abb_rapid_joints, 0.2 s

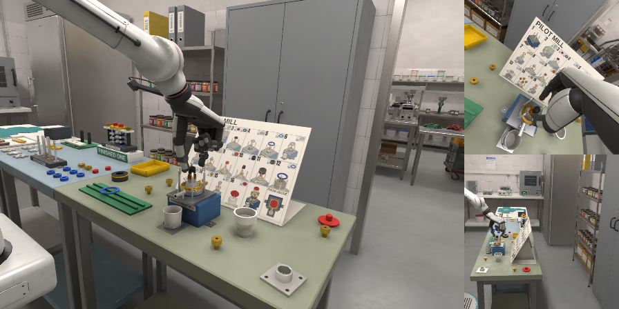R joints 26 -7 125 21 37 -58, 530 -145 163, 0 0 -100, 100 1 0, 26, tips 21 33 176, 22 99 178, 9 62 106, -14 57 94, -30 55 85. Torso joints 514. Base. Camera 3 -631 371, 80 55 -25, 57 -82 5
MoveAbsJ [26.4,-7.3,125.0,21.1,37.2,-58.5], vmax, fine, tool0;
g_MoveTo 25.6;
Set_thumb [21.3,33.4,176.3];
Set_index [21.9,98.8,177.9];
Set_middle [8.9,61.8,105.5];
Set_ring [-13.9,57.0,93.7];
Set_little [-29.8,55.2,84.9];
Set_torso [513.9];
Set_base [0.0,0.0,0.0];

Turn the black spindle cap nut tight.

MoveAbsJ [26.4,-7.1,125.2,21.6,36.7,-58.7], vmax, fine, tool0;
Set_thumb [21.2,33.5,176.2];
Set_index [21.7,99.0,177.9];
Set_middle [8.9,62.2,105.4];
Set_ring [-14.2,57.6,93.0];
Set_little [-30.2,55.3,84.2];
Set_base [0.0,-0.1,0.0];
